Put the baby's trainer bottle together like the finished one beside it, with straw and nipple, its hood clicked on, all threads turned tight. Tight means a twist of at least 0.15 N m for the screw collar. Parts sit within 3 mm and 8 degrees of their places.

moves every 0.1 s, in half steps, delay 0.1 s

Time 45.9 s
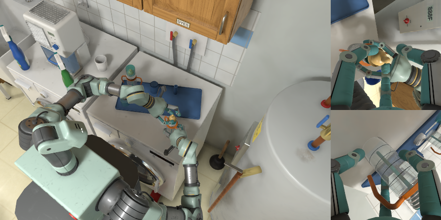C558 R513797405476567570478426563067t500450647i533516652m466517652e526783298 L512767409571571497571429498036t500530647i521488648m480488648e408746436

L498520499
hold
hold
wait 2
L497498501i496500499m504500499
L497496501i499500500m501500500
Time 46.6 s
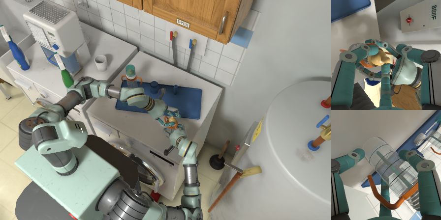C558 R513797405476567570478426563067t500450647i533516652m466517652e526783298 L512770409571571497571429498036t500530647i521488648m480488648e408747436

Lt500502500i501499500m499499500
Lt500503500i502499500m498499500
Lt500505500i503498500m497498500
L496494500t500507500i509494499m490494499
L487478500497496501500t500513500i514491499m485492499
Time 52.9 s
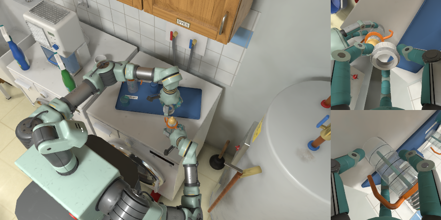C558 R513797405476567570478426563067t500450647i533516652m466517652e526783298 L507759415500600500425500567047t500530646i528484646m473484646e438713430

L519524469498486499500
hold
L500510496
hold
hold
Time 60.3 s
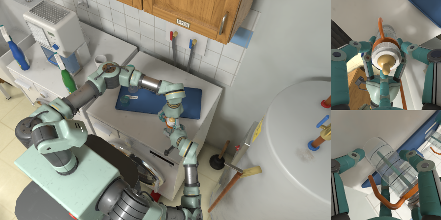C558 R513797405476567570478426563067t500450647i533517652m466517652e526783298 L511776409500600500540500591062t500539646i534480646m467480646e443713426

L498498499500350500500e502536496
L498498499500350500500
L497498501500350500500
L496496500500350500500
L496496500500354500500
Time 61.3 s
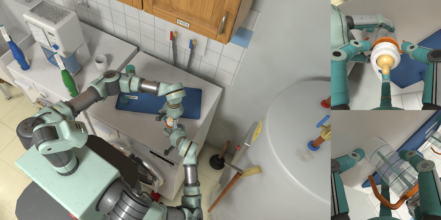C558 R513797405476567570478426563067t500450647i533517652m466518652e526783298 L511776409500600499405500530062t500539646i535483646m465481647e443723425

Li499496501
Li499495501
hold
Lt500493500i494500500m508504500
Lt500490501m509505500
Lt500496501i495501500m505502500
Li495502500m500500499
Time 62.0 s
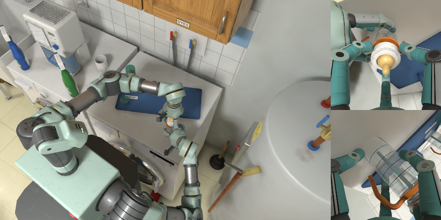C558 R513797405476567570478426563067t500450647i533517652m466518652e526783298 L511776409500600500404500527051t500533647i530483647m471483647e443724425

Lt500494498i493503498m507504498
Lt500484494i483509493m519511492
Lt500476490i474515487m529517486
L497498501t500475489i472516485m530518484
L497498501500512500500t500476490
L497498501500536500500m529519484
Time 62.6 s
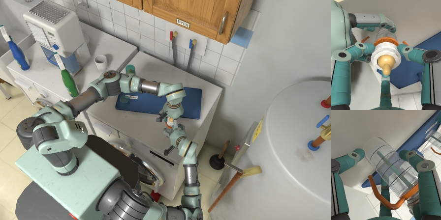C558 R513797405476567570478426563067t500450647i533517652m466517652e526783298 L511776409500600500404500527046t500531646i527487646m472483646e443724425

L497498501500568500500i472512486e503492499
L497498501500600500500m529519485
L497498501500622500500
L497498501500634500500
L498498499500638500500
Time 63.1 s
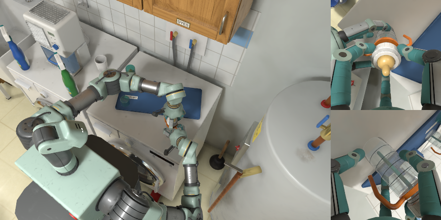C558 R513797405476567570478426563067t500450647i533517652m466517652e526783298 L511776409500600500433500575046t500530646i527487646m472483646e443720426

L498498499500640500500
L498498499500640500500i472511487m529520485
L498498499500642500500
L498498499500642500500
L498500499500642500500
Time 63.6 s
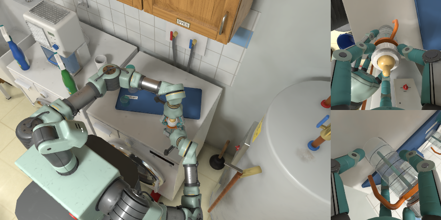C558 R513797405476567570478426563067t500450647i533517652m466517652e526783298 L511776409500600500524500597046t500530646i526486645m471484646e443713426

L498498499500640500500
L498498499500640500500e504482497
L497498496500642500500
L497498496500642500500
L497498496500642500500
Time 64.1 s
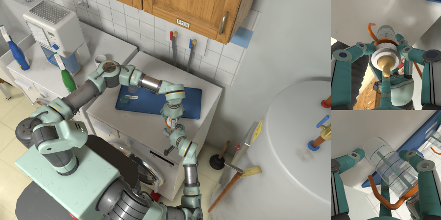C558 R513797405476567570478426563067t500450647i533517652m466517652e526783298 L511776409500600500594500535046t500530646i526486645m471484646e443709426

L496498498500642500500
L496498498500640500500i472510487m529520484
L496498498500640500500
L496498498500640500500
L496498498500642500500
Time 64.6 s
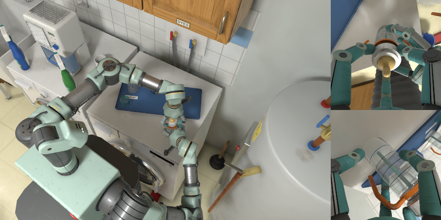C558 R512797405476567570478426563067t500450647i533516652m466518652e526783298 L511776409500600500581500442046t500530646i525486645m470485646e444704425

L496498498500642500500
L496498498500642500500e505492496
L496498500500630500500
L496498500500608500500
L496498500500588500500i474512488m531519484
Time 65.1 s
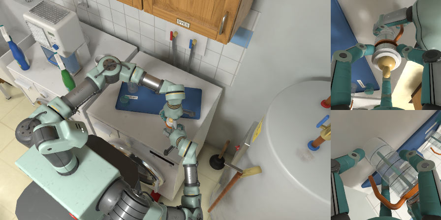C558 R512797405476567570478426563067t500450647i533517652m466518652e526783298 L511777409500600500500500400046t500530646i525485645m470485646e444701425

L496498500500574500500
L496498500500570500500
L496498500500568500500
L496498503500570500500i476513488m533517484
L496498503500570500500
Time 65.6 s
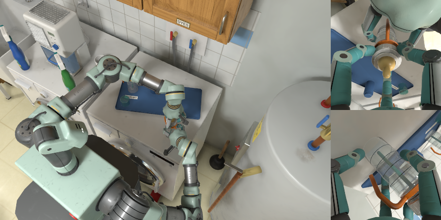C558 R512797405476567570478426563068t500450647i534519653m467517652e526783298 L511777409500600500450500413046t500530646i522483645m468487647e445700424

L496498503500562500500t499477490i479517487m535514483
L497498501500548500500t499477490i480520487m537512482
L497498501500536500500t499477490i480523487m537508483
R498496499500500500500 L498498499500492500500
Lt499477491i481525487m537507484
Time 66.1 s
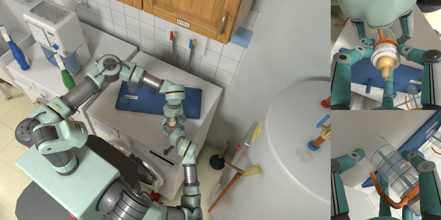C558 R513797405477567570478426564068t500450647i534522653m467514651e526783298 L511777409500600500424500436046t500530646i522479646m468490646e445699424

Lt499477491m537506484
R496498498 Lt499477491i478524486
Lt499477490i476523485m534509484
L496498500t499485495i482514492m521509492
Lt500496499i495504499m505502499
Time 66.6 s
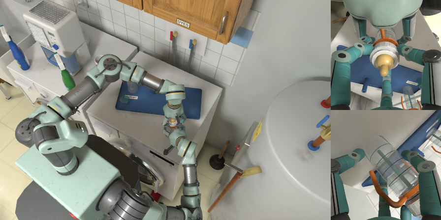C558 R513797405478567571478426563067t500450647i535520653m468511651e526783298 L511777409499600500430500428046t500530646i527482646m472487646e445699424

L496496500t500501500i500499500m499500500
Lt500502500i502499500m499498500
Lt500503500i503499500m498497500
Lt500504500i505499500m497496500
L498490499t500509500i508498500m494494500
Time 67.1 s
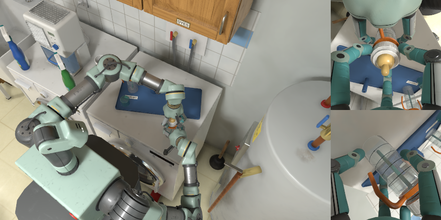C558 R513797405477567571478426563066t500450647i535517653m468512652e526783298 L511777409500600500430500429054t500535646i529480647m468486646e445699424

L496470498t500509500m496495500
L492446503500496500500t500505500i504500500m497496500
L476420515500490500500t500501500m499498500
L455412530500484500500t500499500
L427426552500480500500
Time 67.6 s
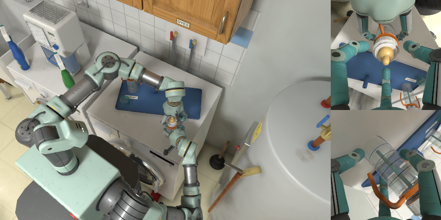C558 R513797405477567571478426563066t500450647i535517653m468512652e526783298 L510768410500600500432500427068t500543646i536479647m464480646e441692425

L404454567500476500500
L390484580500474500500
L386508584500472500500
L386524584500472500500
L387536583500472500500
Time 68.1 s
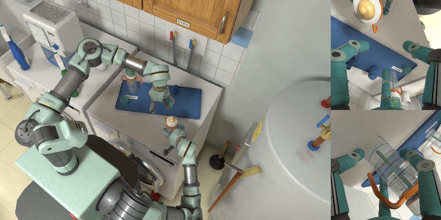C558 R512797405477567571478426563066t500450647i535516652m468512652e526783298 L493761423500600500444500417068t500542646i536479647m464480646e425687435

L387544581500470500500
L388552579500470500500
L392558577500470500500
L393564575500472500500
L396570574500472500500
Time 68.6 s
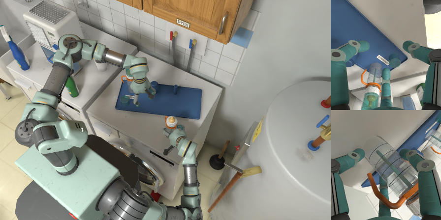C558 R512797405477567571478426563066t500450647i534516652m467512652e526783298 L469772441500600500463500407068t500542646i536479647m464480646e399694445

L399574571500472500500
L407578566500474500500
L419580559500478500500
L438572544500482500500
L458558528502488501500
